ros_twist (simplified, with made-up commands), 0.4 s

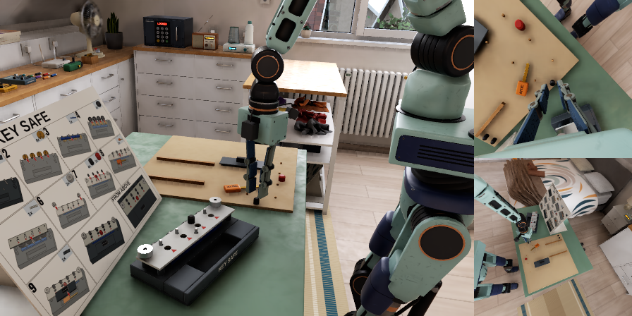R 367 218 56, 0 0 -100, -94 35 0, 24. Base. Camera 120 995 476, 33 -86 -40, -92 -38 5

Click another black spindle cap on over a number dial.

twist: {linear: {x: 0.001, y: -0.005, z: -0.046}, angular: {x: 0.00, y: 0.00, z: 0.00}}
gripper: {position: 0.024}
cmd_vel: {linear: {x: 0.000, y: 0.000}, angular: {z: 0.000}}
